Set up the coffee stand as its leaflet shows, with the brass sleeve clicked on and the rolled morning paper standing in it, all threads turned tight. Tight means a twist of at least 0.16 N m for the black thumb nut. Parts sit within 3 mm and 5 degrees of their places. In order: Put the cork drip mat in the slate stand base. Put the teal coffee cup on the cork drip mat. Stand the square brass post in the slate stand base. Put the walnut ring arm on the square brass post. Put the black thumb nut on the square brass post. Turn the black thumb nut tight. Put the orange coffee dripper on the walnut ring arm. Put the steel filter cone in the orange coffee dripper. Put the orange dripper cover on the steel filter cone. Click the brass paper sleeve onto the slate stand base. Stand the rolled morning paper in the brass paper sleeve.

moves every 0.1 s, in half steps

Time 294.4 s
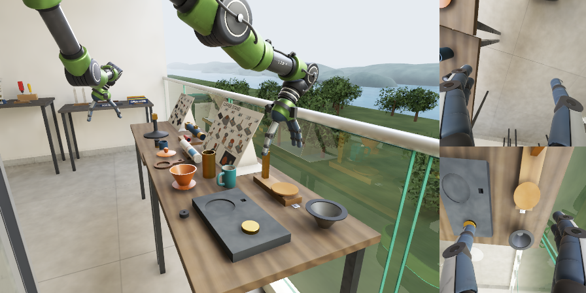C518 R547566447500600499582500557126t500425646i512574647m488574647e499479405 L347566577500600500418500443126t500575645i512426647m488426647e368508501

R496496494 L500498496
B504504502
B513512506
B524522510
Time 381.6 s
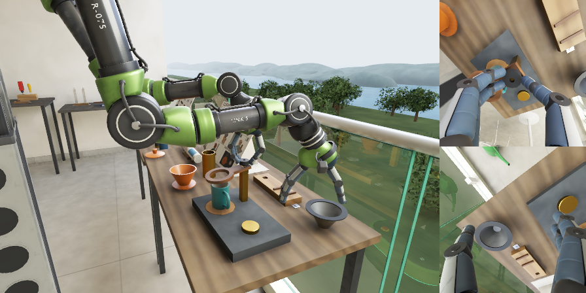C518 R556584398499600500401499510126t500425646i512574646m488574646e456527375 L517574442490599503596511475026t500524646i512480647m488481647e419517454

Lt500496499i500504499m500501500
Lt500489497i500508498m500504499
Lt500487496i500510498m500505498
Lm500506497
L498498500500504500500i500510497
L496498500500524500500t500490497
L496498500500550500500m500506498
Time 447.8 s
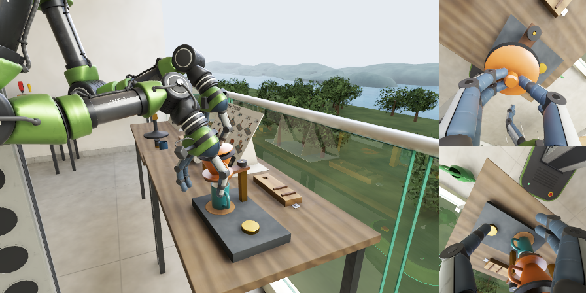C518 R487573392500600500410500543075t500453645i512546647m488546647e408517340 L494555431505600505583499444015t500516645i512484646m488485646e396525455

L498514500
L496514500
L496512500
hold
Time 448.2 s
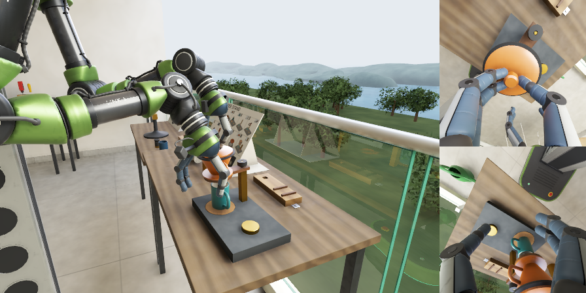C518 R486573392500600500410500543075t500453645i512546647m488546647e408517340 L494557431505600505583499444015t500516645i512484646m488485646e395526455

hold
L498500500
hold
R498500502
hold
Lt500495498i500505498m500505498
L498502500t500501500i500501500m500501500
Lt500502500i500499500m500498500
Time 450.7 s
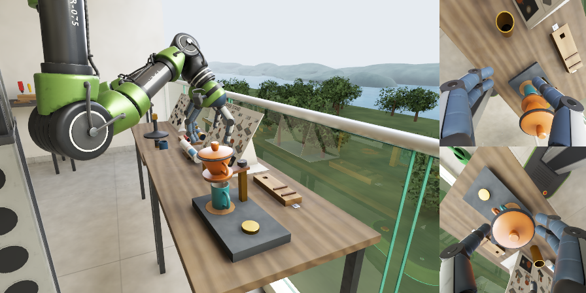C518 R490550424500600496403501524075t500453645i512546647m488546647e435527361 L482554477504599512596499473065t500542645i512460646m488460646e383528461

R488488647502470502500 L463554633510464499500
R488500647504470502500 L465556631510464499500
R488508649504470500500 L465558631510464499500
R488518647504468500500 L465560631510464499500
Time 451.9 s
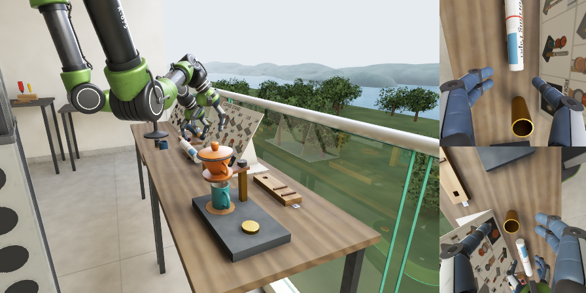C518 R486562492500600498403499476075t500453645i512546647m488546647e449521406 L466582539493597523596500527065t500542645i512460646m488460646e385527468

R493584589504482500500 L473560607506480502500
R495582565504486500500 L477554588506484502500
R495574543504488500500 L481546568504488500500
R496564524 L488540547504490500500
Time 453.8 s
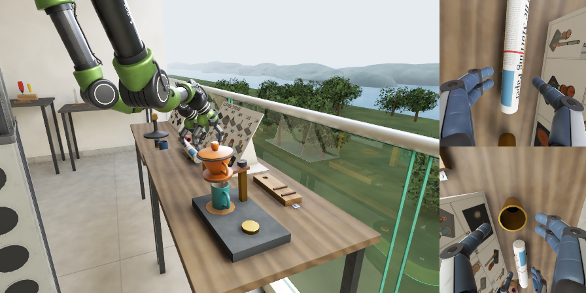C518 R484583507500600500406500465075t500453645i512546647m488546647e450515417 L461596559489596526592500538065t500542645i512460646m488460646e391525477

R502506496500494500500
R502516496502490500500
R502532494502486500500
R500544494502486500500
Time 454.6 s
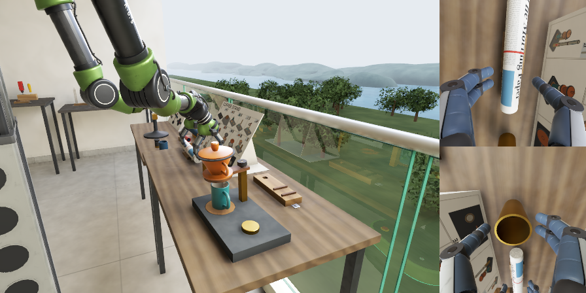C518 R485594506500600500409500457075t500453645i512546647m488546647e450515417 L461596559489596526592500539065t500542645i512460646m488460646e391525477

R500520498
hold
hold
hold
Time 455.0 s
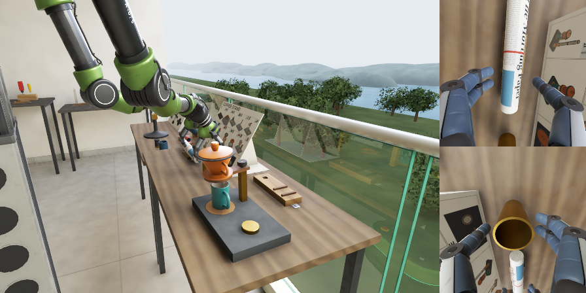C518 R485596507500600500410500457075t500453645i512546647m488546647e451515418 L461596559489596526592500539065t500542645i512460646m488460646e391525477

hold
Rt500504500i500496500m500496500
Rt500505500i500495500m500495500
Rt500505500m500495500
Rt500505500i500495500m500495500
Rt500505500i500495500m500495500
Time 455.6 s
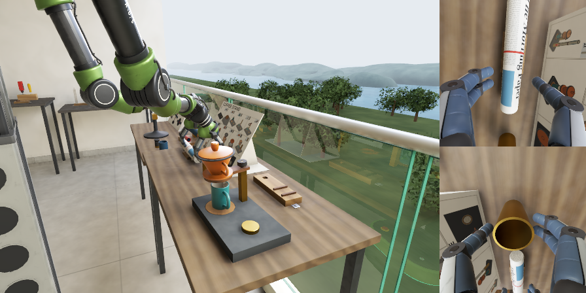C518 R485596507500600500410500457065t500459645i512541647m488541647e451515417 L461596559489596525592500539065t500542645i512460646m488460646e391525477

Rt500505500i500495500m500495500
Rt500505500i500495500m500495500
Rt500505500i500495500m500495500
Rt500505500i500495500m500495500
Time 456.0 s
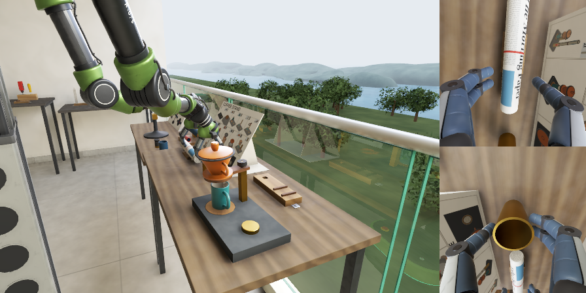C518 R485596507500600500410500457053t500465646i512535647m488535647e451515417 L461596559489596526592500539065t500542645i512460646m488460646e391525477

Rt500501500i500495500m500495500
Rt500505499i500496499m500497499
Rt500515497i500490498m500490498
Rt500524493i500483496m500483496
Rt500526492i500481495m500481496
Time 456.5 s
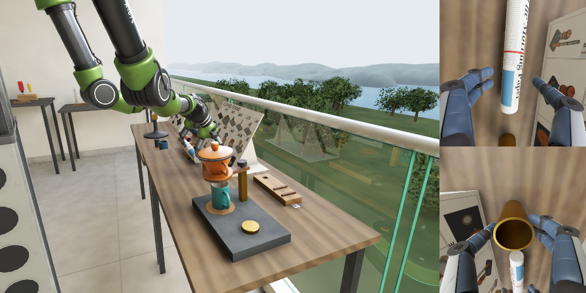C518 R485596506500600500410500457049t500468645i512533647m488533646e451515417 L461596559489596525592500539065t500542645i512460646m488460646e391525477

R500496496i500479495m500479495
R500486496
R500474496
R500458498
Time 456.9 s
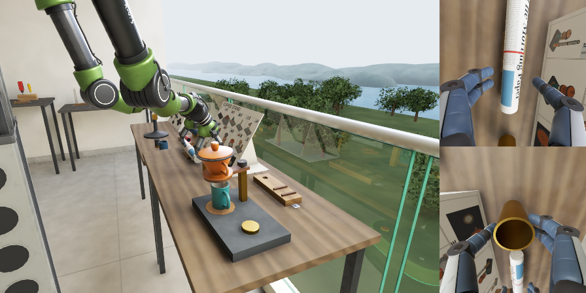C518 R485594506500600501410500457048t500468645i512533647m488533646e450515417 L461596559489596525592500539065t500542645i512460646m488460646e391525477

R502442498500504500500
R504420498500506500500
R506400496500508498500
R507380491500512498500
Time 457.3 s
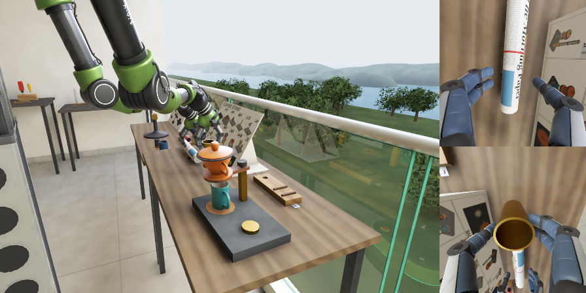C518 R486582506501600501408501460048t500468645i512533647m488533646e450516415 L461596559489596525592500539065t500542645i512460646m488460646e391525477

R509366489500514498500
R511356487500516498500
R513352483500518498500
R514352479500520498500
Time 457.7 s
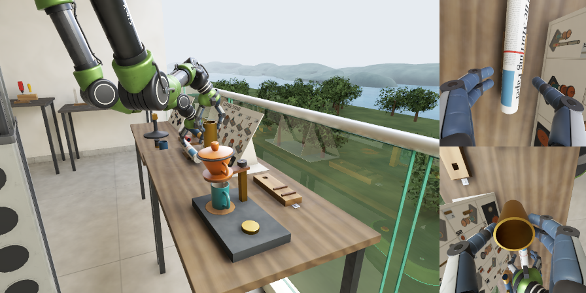C518 R487560505502600501405502468048t500468645i512533647m488533646e450517414 L461596559489596525592500539065t500542645i512460646m488460646e391525477

R516352475500522498500
R519354466500524498500
R522358456500524498500
R527366442500524498500
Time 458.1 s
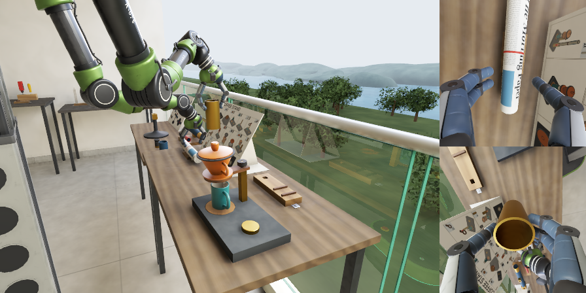C518 R490538500503600501402503480048t500468645i512533647m488533646e451515417 L461596559489596525592500539065t500542645i512460646m488460646e391525477

R532378423500526496500
R540406402500526496500
R547434382500526496500
R550462370500526498500
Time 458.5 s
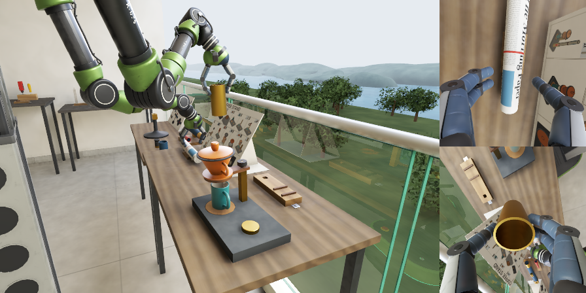C518 R497524485505600502400505494048t500468645i512533647m488533646e454516415 L461596559489596525592500539065t500542645i512460646m488460646e391525477

R553480361500526498500
R553492359500526498500
R553496357500526498500
R553496357500528496500
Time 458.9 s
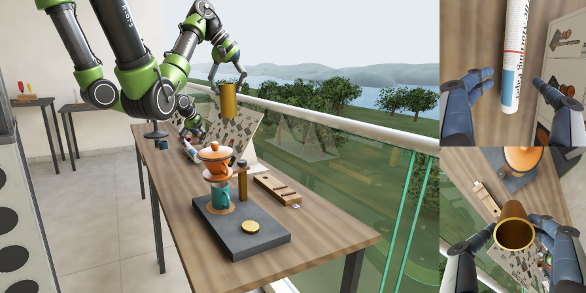C518 R505522464506600502400506508048t500468645i512533647m488533646e455520405 L461596559489596525592500539065t500542645i512460646m488460646e391525477

R553496357502528496500
R553496357502528496500
R553496357500526498500
R550492355500526498500
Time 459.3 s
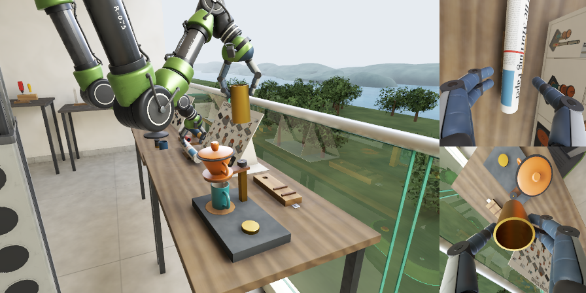C518 R514522442508600502403507522048t500468645i512533647m488533646e455524393 L461596559489596525592500539065t500542645i512460646m488460646e391525477

R548492356500528498500
R545496358500528500500
R541508360500528500500
R534536373500528502500
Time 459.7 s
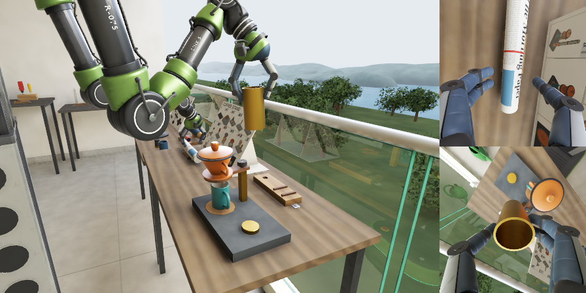C518 R521522421508600501407507536048t500468645i512533647m488533646e454526384 L461596559489596526592500539065t500542645i512460646m488460646e392525477

R527570387500530502500
R515602411500530504500
R506622429500530504500
R498632448500530504500
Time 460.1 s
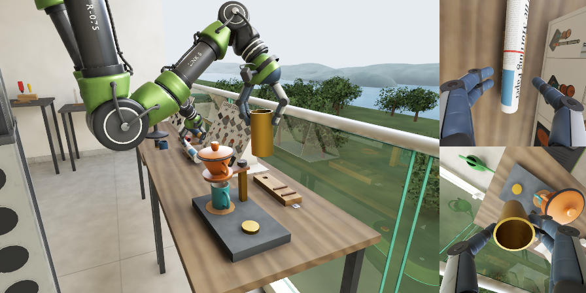C518 R524537407505600501414504551048t500468645i512533647m488533646e446528375 L461596558489596526592500539065t500542645i512460646m488460646e392525477

R491638461500528504500
R486642471500528504500
R482642479500526504500
R479636486500524504500
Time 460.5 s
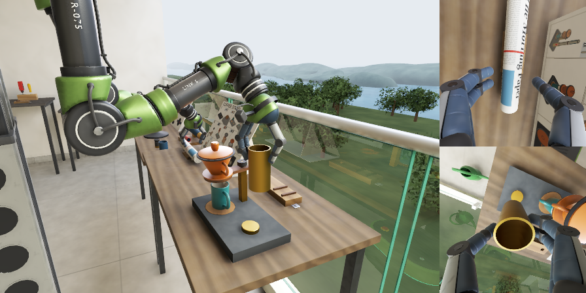C518 R522560402503600500422502563048t500468645i512533647m488533646e437528369 L461596559489596526592500539065t500542645i512460646m488460646e392525477

R477624492500520504500
R480604496500516504500
R482584499500512502500
R484564501502508502500
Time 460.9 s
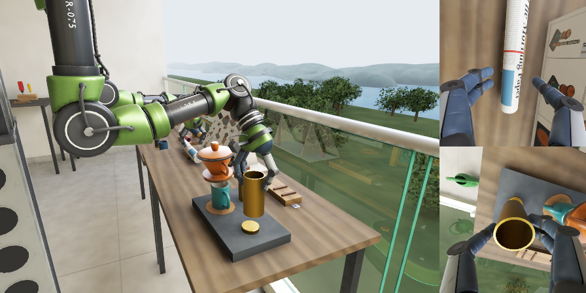C518 R519576402501600500428501570048t500468645i512533647m488533646e434528367 L461596559489596526592500539065t500542645i512460646m488460646e392525477

R486550501500506502500
R490540501
R492530501500504500500
R496520498
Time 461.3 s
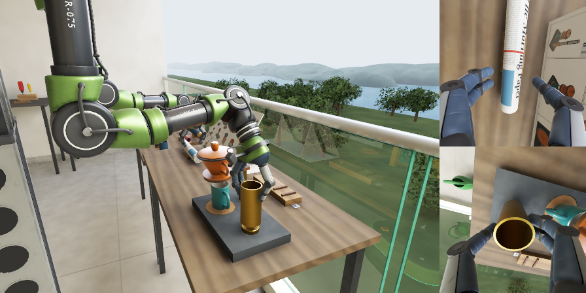C518 R518583402500600500430500571048t500468645i512533647m488533646e434528366 L461596559489596526592500539065t500542645i512460646m488460646e392525477

hold
R498502498
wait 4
R498498500
hold
hold
R498500500
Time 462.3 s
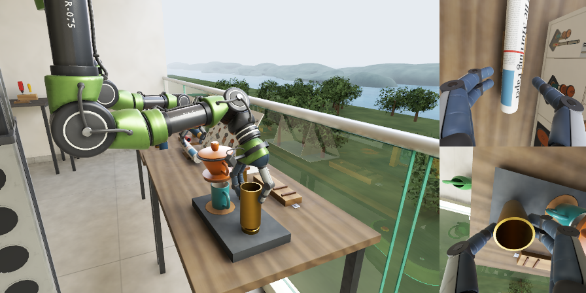C518 R518584402500600500430500572048t500468645i512533647m488533646e434528366 L461596559489596526592500539065t500542645i512460646m488460646e392525477

R500504500502500502500
R500506500
R500510498
R500512498
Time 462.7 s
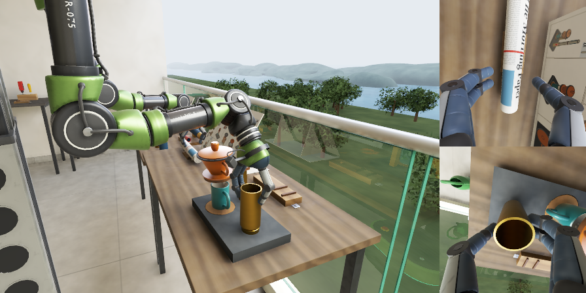C518 R518585403500600501430499572048t500468645i512533647m488533646e434528366 L461596559489596526592500539065t500542645i512460646m488460646e392525477

R500514498
R498514498
R498514498
R498514498
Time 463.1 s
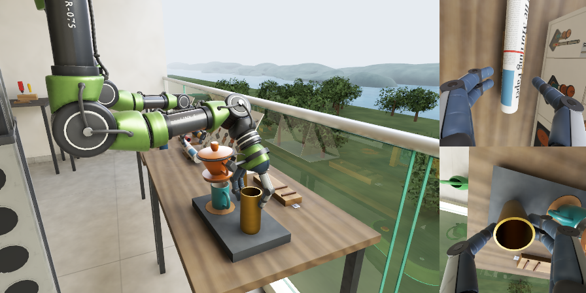C518 R518588402500600501430499572048t500468645i512533647m488533646e434528366 L461596559489596526592500539065t500542645i512460646m488460646e392525477

R498514498
R498512498
hold
R498498498
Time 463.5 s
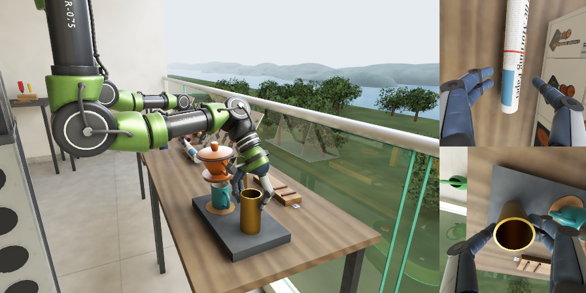C518 R518589402500600501430499572048t500468645i512533647m488533646e434528366 L461596559489596526592500539065t500542645i512460646m488460646e392525477

hold
hold
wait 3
R498504500
R498508500
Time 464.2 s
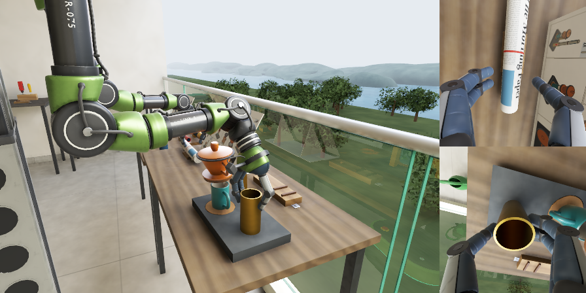C518 R518589402500600501430499572048t500468645i512533647m488533646e434528366 L461596559489596526592500539065t500542645i512460646m488460646e392525477

R498512500
R498514498
R498516498
R498516498
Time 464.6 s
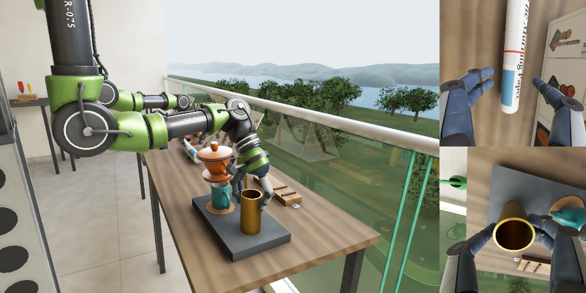C518 R518589402500600501430499572048t500468645i512533646m488533646e434528367 L461596558489596526592500539065t500542645i512460646m488460646e392525477

hold
hold
R498510500
R498504498
R498498498
